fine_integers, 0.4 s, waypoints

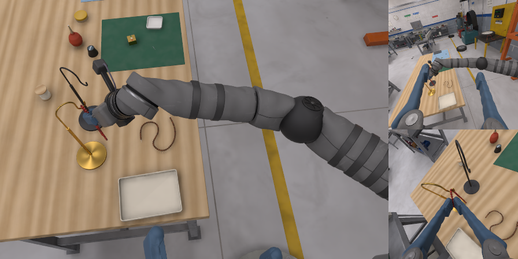R 784 129 1089, 59 36 -72, 23 -93 -28, 3. L 328 139 1423, 71 -64 -29, -70 -62 -36, 124. Camera 316 167 1791, 34 -27 -90, -66 -75 -3
78391,12869,108917,-26252,-1773,-9432,326,32794,13852,142328,20139,-12535,17324,12400

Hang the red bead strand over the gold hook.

78474,12874,107814,-26248,-1770,-9433,43,32795,13856,142332,20139,-12535,17325,12400
